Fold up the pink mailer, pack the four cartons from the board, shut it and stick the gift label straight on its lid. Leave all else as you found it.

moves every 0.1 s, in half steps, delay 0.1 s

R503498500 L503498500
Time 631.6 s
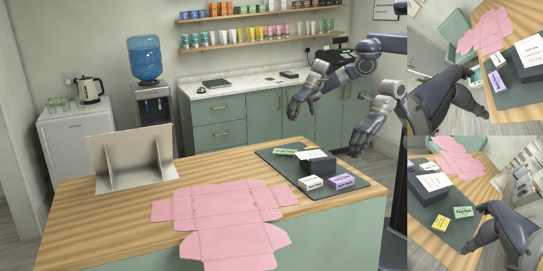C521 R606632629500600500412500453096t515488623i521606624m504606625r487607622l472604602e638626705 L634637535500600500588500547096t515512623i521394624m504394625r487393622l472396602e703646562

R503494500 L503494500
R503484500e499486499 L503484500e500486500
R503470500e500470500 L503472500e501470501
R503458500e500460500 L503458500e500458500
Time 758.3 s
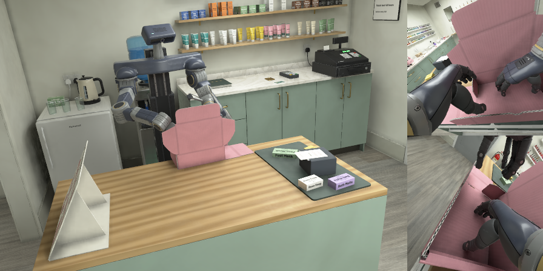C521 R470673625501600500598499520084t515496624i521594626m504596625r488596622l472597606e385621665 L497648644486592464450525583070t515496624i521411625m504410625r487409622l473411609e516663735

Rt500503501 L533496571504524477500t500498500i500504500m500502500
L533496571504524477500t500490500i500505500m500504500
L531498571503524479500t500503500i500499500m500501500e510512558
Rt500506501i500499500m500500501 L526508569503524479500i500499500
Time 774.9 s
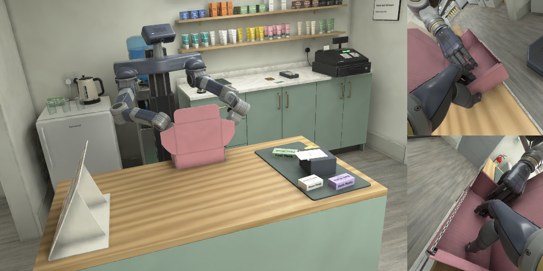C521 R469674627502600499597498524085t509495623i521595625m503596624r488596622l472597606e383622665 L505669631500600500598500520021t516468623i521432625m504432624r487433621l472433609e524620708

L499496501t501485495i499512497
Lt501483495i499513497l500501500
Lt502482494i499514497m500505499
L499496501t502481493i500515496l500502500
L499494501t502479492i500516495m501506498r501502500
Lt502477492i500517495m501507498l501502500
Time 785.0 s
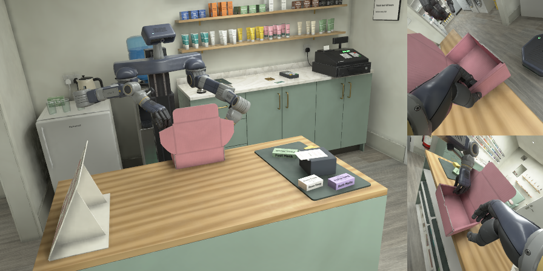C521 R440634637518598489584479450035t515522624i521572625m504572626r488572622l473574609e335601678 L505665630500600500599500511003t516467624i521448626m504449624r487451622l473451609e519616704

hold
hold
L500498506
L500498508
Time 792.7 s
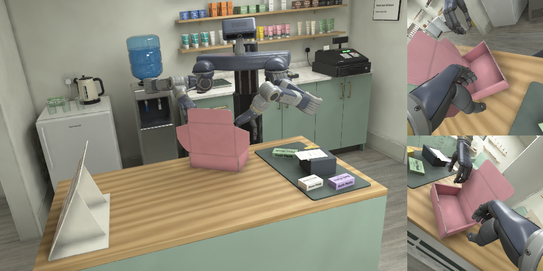C521 R476634638508598481540479411035t515522624i521572625m504572626r488572622l473574609e416604731 L535643602501600497598498478071t515499624i521411625m504414625r487413622l472412609e615620636

R482500543 L540504512496462499500
R494500516 L542504513496464499500l500497499e550506529
L542504513496464499500r500499500l500498499e548502530
L542504513496464499500
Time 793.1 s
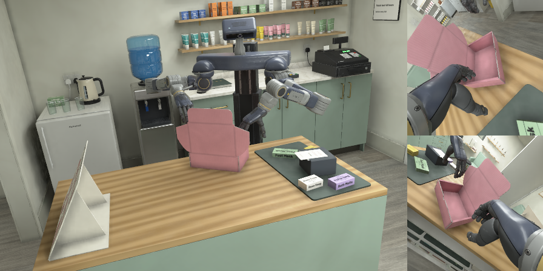C521 R472634646508598480539479411035t515522624i521572625m504572626r488572622l473574609e416606743 L544644605503600495600497507088t515505624i521402626m504402625r487401621l473403606e627623642

L542504513497464497500
L542502513497462497500
R501498501 L540502515496462499500
L540502515496464499500
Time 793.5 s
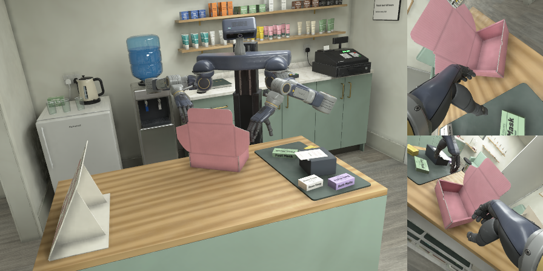C521 R472634646508598481539479410035t515522624i521572625m504572626r488572622l473574609e416606743 L553645607506600493594496535088t515505624i521402626m504402625r487401622l473402606e637625649

L542504513497464497500e531498528
L542504513497464497500e530494527
L540502512496464499500e527498527
L539502514496464499500
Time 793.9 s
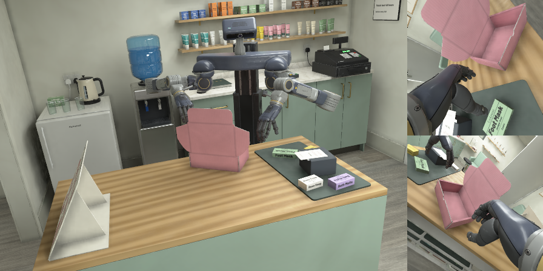C521 R472634645508598481539479410035t515522624i521572625m504572626r488572622l473574609e416606743 L563646610509599492580497560088t515505624i521402626m504402625r487401622l473402606e644625656

L540504515497462497500
L542504513497462497500
L540502512496464499500
L539502514494464497500
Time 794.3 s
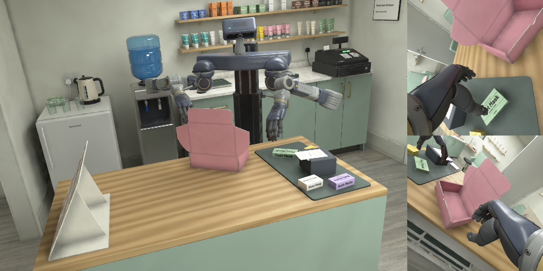C521 R472634645508598481539479410035t515522624i521572625m504572626r488572622l473574609e416606743 L572647613513599493560498580088t515505624i521402626m504402625r487401622l473402606e649625662

L540504515496464496500
L537504512497466497500e511492512
L523500507499478499500
hold
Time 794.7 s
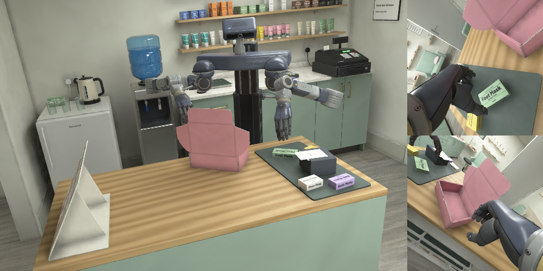C521 R472634645508598481539479410035t515522624i521572625m504572626r488572622l473574609e416606743 L580648615516599493537500593088t515505624i521402626m504402625r487401622l473402606e651625666

L501500501
hold
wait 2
R500498503 L499498501
R499498501
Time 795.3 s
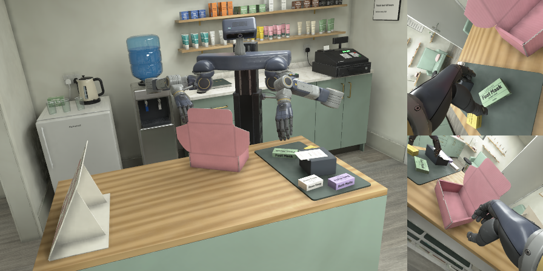C521 R472634645508598481539479410035t515522624i521572625m504572626r488572622l473574609e416606743 L580648615516598494536500593088t515505624i521402626m504402625r487401622l473402606e652625666

L499500501
hold
hold
hold
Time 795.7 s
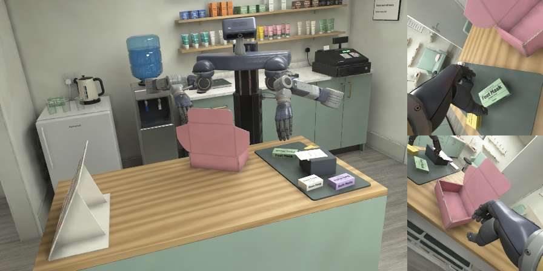C521 R472634645508598481539479410035t515522624i521572625m504572626r488572622l473574609e416606743 L580648615516598494536500593088t515505624i521402626m504402625r487401622l473402606e651625666

L501526501t500498500r500503500l499501501
L503554500t500493501i500503501m500502500r500504500l499502501
L503558500t500499500i500501500m500500499
L503552500t500495501i500503500m500502500r500503500l500502501e502526521
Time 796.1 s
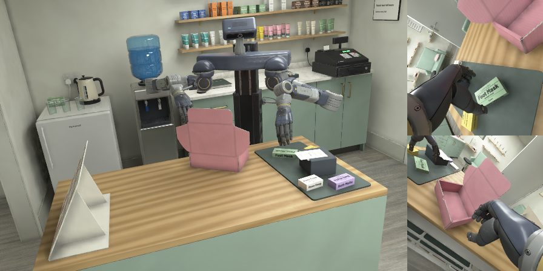C521 R472634645508598481539479410035t515522624i521572625m504572626r488572622l473574609e416606743 L580656615516598494536500593083t515501625i521403626m504402625r487404622l472404607e652629668

L501546501t500499499i500500499m500503500
L501542501t500497499i500503499m500506500r500503500l500502501
L500542503t500498499i500504500m500505500
L500540503t500497500i500503500m500502500
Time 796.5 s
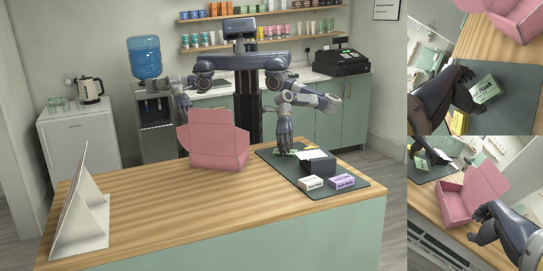C521 R472634645508598481539479410035t515522624i521572625m504572626r488572622l473574609e416606743 L580666615516598494536500593077t515498624i521406625m504407625r487407622l472406607e652634673

L500522503t500499500i500502500m500501500
hold
Lt500501500
Lt500495500i500505500m500504500r500504500l500504501
Lt500488500i500513500m500512500r500512500l501511502
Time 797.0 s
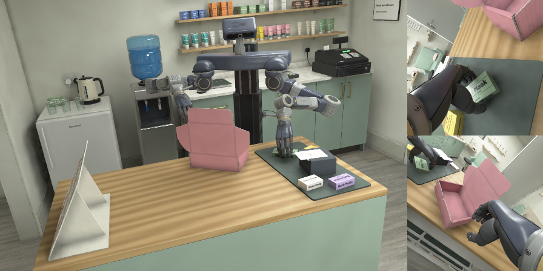C521 R472634645508598481539479410035t515522624i521572625m504572626r488572622l473574609e416606743 L580670615516598494536500593073t515497624i521409625m504408625r487408622l472406608e651638675

L501500501m500512500r500512500l500507501
Lt500497500i500502500m500501500r500506500l500505500
Lt500493500i500502500m500498500r500502500l500503500
Lt500486499i500505500m500500499
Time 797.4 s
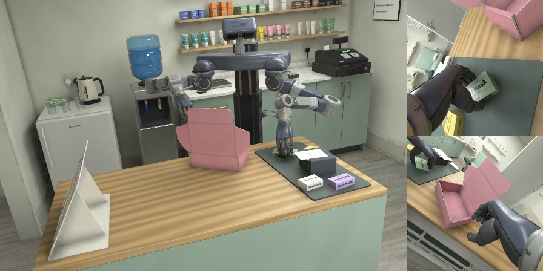C521 R472634645508598481539479410035t515522624i521572625m504572626r488572622l473574609e416606743 L580670615516598494536500593057t515489624i521418625m504417625r487419622l472416609e651638675

Lt501483498i500507499m500503499r500502500
Lt501482497i500510499m500506499r500503500l500501500
Li500511499l500503500
Lt500484498i500512499
Lm500505500
L500492503i500511499r500504499l500501500
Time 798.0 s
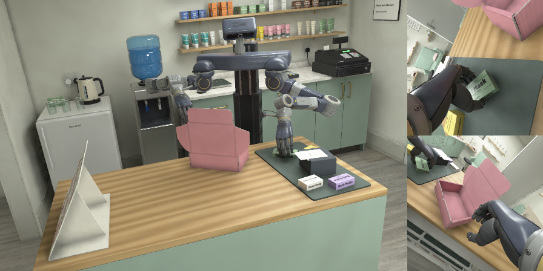C521 R472634645508598481539479410035t515522624i521572625m504572626r488572622l473574609e416606743 L581670615516598494536500593053t516486624i521418625m504418625r487418622l473421609e651638675

L500456503e502474480
L500416500e502452464
L500398500e499444456
L497400503e496444456
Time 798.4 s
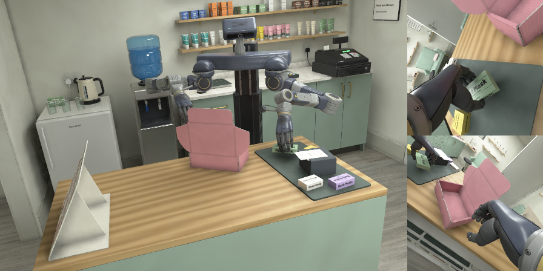C521 R472634645508598481539479410035t515522624i521572625m504572626r488572622l473574609e416606743 L581661615516598494536500593053t516487624i521419625m504419625r487419621l473421609e652632672

L483420504500508500500e489452458
R500498503 L465442503500516500500
L451468504500526500500
L442488504500532500500
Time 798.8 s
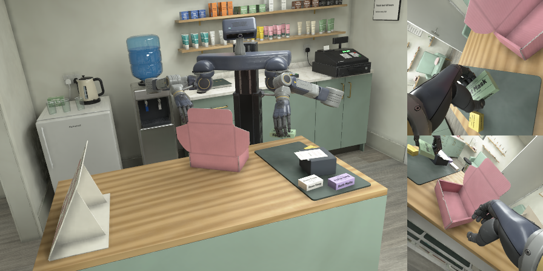C521 R472634645508598481539479410035t515522624i521572625m504572626r488572622l473574609e416606743 L576643615516598492542500591053t516487624i521419625m504419625r487419621l473421609e650622662

L437500505500534500500
L435502506500536500500e472498469
L435502506500536500500e472498469
L435502506499536501500e466500469
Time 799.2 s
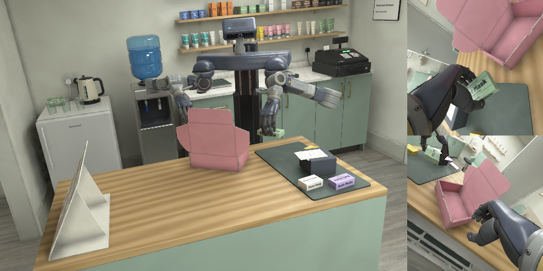C521 R472634645508598481539479410035t515522624i521572625m504572626r488572622l473574609e416606743 L563642615514598489564500577053t516487624i521419625m504419625r487419621l473421609e644621655

L435502503499536501500e467502471
L437502505500534500500
L435502506500534500500
L434500505500536503500
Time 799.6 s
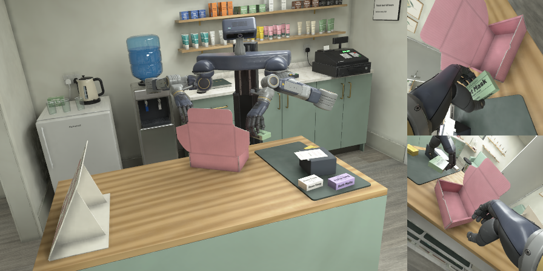C521 R472634645508598481539479410035t515522624i521572625m504572626r488572622l473574609e416606743 L548643616511598486582499557053t516487624i521419625m504419625r487419621l473421609e636621648

L437500505500536503500
L437502505499534501500t499482497r501503500
L435502506500534500500e455494473
L435502506500536500500
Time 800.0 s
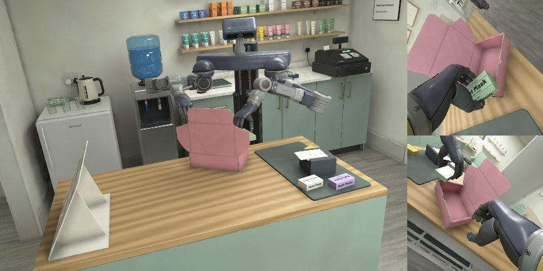C521 R472634645508598481539479410035t515522624i521572625m504572626r488572622l473574609e416606743 L533644616506598484594500533053t516487624i521419625m504419625r487419621l473421609e627622642

L435500503499536501500
L437500505499534501500
L437500505499534501500
L437502505500536500500
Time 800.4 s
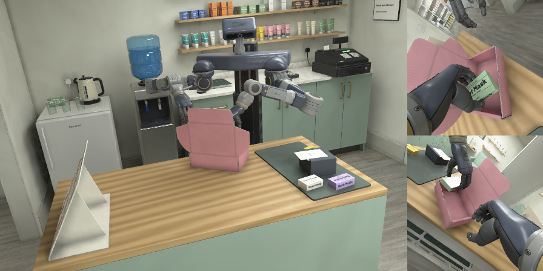C521 R472634645508598481539479410035t515522624i521572625m504572626r488572622l473574609e416606743 L518644617501598483600500506053t515486624i521419625m504418625r488419622l473421609e615621636

L437502505500536500500e438496485
L437502505499534501500e434490486
L437500505499534501500e431490489
L442500504500532500500
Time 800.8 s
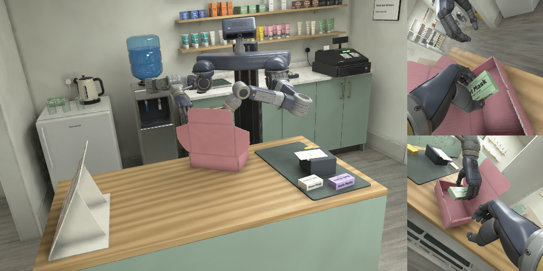C521 R472634645508598481539479410035t515522624i521572625m504572626r488572622l473574609e416606743 L503645617497598483598500479053t515486624i521419625m504418625r488419622l473421609e601620632

L465500503501520501500
hold
L504498501499500501500
L504498501
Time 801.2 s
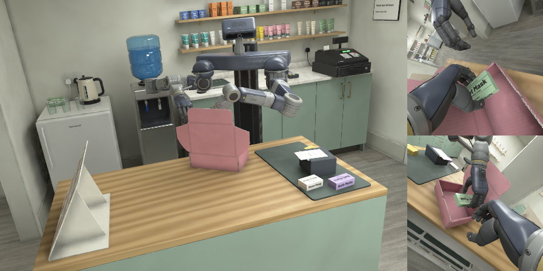C521 R472634645508598481539479410035t515522624i521572625m504572626r488572622l473574609e416606743 L494646618494599484593500464053t515486624i521419625m504418625r488419622l473421609e592619631

L501504501
L503530500
L506558500500502500500
L506570500t501483497r500503500
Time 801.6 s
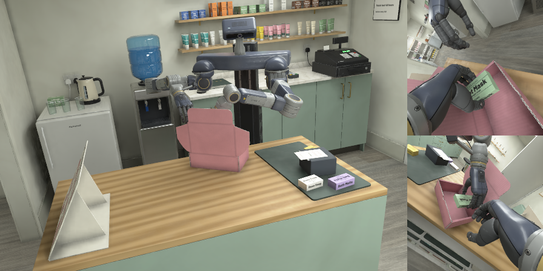C521 R472634646508598481539479411035t515522624i521572625m504572626r488572622l473574609e416606743 L495648617494598484593500464053t515486624i521419625m504418625r488419622l473421609e592621632

L506572500e509536511
L506566500e508530510
L506556500499502501500e505528510
L504544501
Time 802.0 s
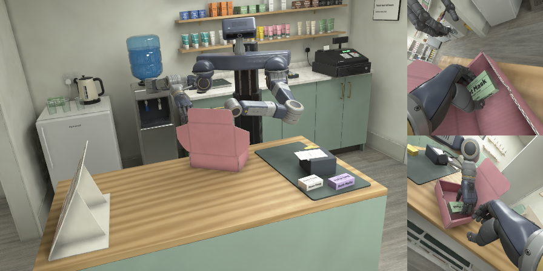C521 R472634645508598481539479410035t515522624i521572625m504572626r488572622l473574609e416606743 L495664617494599484593500463053t516486624i521419625m504419625r488419622l473421609e594629634

L503534503500500500500t500487499i500508500m500503500r500502500
L501518501t500496500i500503500m500501500r500501500
Lt500501500i500499500m500499500r500499500l500499500
Lt500502500i500498500m500498500r500498500l500497500
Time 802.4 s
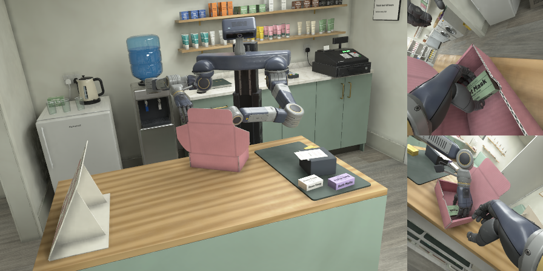C521 R472634645508598481539479411035t515522624i521572625m504572626r488572622l473574609e416606743 L496672617493598484593500462053t516487624i521419626m504418625r488419622l473421609e594633636

Lt500503500i500497500m500496500r500496500l500496500
Lt500504500i500496500m500495500r500495500l500496500
Lt500506500i500495500r500495500l500494500
Lt500504500i500497500
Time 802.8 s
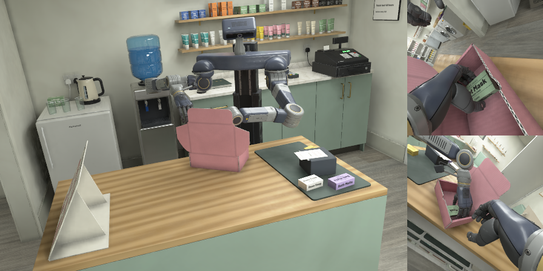C521 R472634645508598481539479410035t515522624i521572625m504572626r488572622l473574609e416606743 L496672617493598484593500462062t516491624i521415625m504414625r487414622l473417609e594633636

Ll501496500
hold
Ll500498499
hold
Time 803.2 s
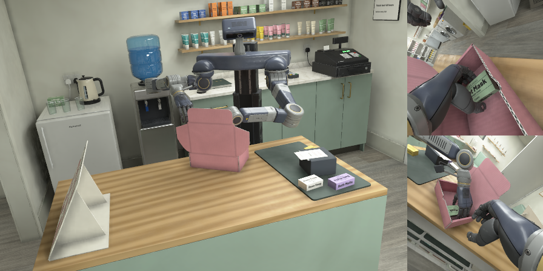C521 R472634645508598481539479410035t515522624i521572625m504572626r488572622l473574609e416606743 L496672617493598484593500462067t516494624i521412625m504412625r487412622l473411609e594633636

hold
Ll499497499
hold
L504498501
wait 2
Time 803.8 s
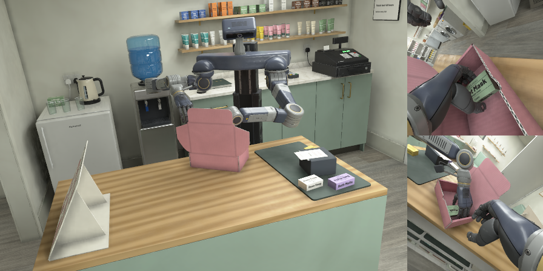C521 R472634645508598481539479410035t515522624i521572625m504572626r488572622l473574609e416606743 L496672617493598484593500462067t516494624i521412625m504412625r487412622l473413610e595633636

hold
L501468501
L501434501
L501408501t499500500e492450482
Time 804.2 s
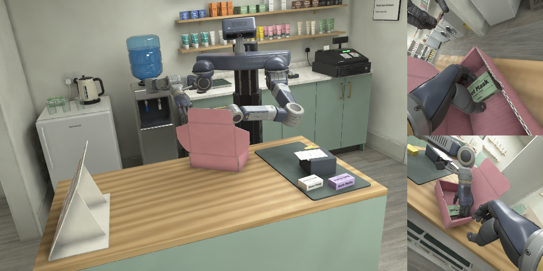C521 R472634645508598481539479410035t515522624i521572625m504572626r488572622l473574609e416606743 L496667617493598484593500463067t516495624i521412625m504412625r487412622l473413610e595632635

L504398501t499504500i500496500m500496500r500496500l499494498e495442482
L521404495500494500500t500507500i500492500m500492500r500492500l500493498
L542420487501486501500l500493497
L568452475501476501500t500504500l500495498
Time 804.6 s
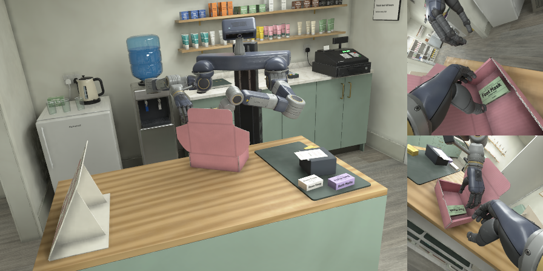C521 R472634646508598481539479410035t515522624i521572625m504572626r488572622l473574609e416606743 L499647616494598483594500466077t515499624i521407626m504407625r487406622l473408608e595621632

L593482466501468501500e578500512
L601496462503466503500e589510521
L601498462503464503500e584514527
L601498462501464501500e578510530
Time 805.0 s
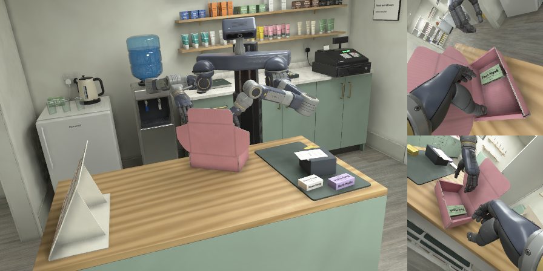C521 R472634645508598481539479411035t515522624i521572625m504572626r488572622l473574609e416606743 L518642608496599484599503489082t515502624i521405626m504405625r487404622l473404607e611621635

L601498462503464500500e572510533
L601498462504464501500e567510536
L599498462503466503500e559508537
L597498458501466501500e553506537
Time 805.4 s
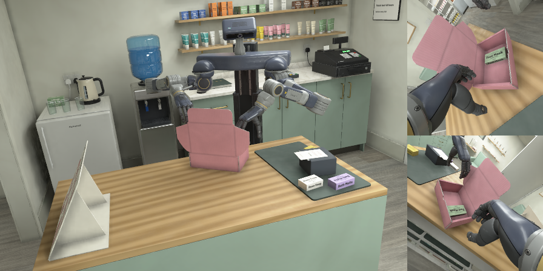C521 R472634645508598481539479411035t515522624i521572625m504572626r488572622l473574609e416606743 L541642600498599485599504517082t515502624i521405626m504405625r487404622l473404607e627623642

L595498454501464501500e543506533
L580500453501462501500e534498525
L564502453501462501500e521496516
L546502458501462501500
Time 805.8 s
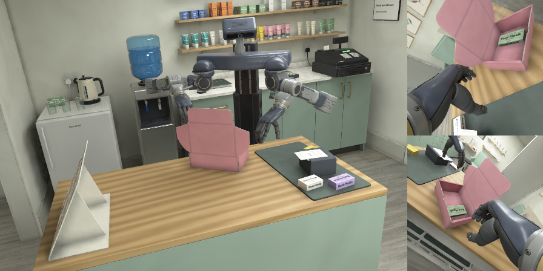C521 R472634645508598481539479411035t515522624i521572625m504572626r488572622l473574609e416606743 L560642590501599487590505543082t515502624i521405626m504405625r487404622l473404607e638624650

L534502463503462503500
L529502465501462501500
L528502463501464501500
L525502460501464501500
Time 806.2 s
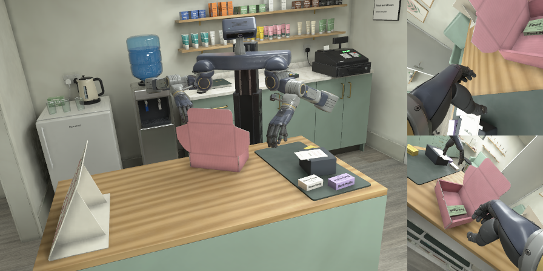C521 R472634645508598481539479410035t515522624i521572625m504572626r488572622l473574609e416606743 L568643581503599489573506568082t515502624i521405626m504405625r487404622l473404607e639624651

L523504459501462501500e492484488
L522504458501462501500
L520502456501462501500
L522504458501462501500
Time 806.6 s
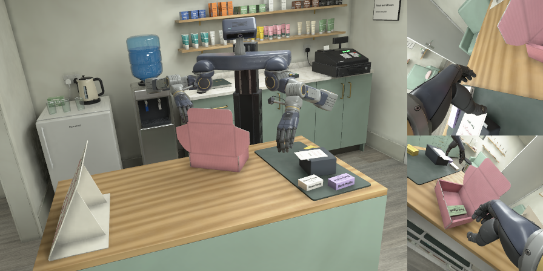C521 R472634645508598481539479410035t515522624i521572625m504572626r488572622l473574609e416606743 L573644571504600492551505586082t515502624i521405626m504405625r487404622l473404607e638621649

L522504458501462501500
L522504458500464503500
L522504458500464503500
L523504456501462501500e473484479
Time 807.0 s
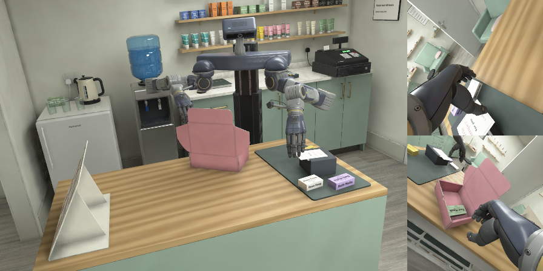C521 R472634645508598481539479410035t515522624i521572625m504572626r488572622l473574609e416606743 L578645561504600495525504597082t515502624i521405626m504405625r487404622l473404607e634620646

L522502458501462501500e470478476
L522504458501462501500e468484479
L522504458501462501500e463482478
L522504458501462501500
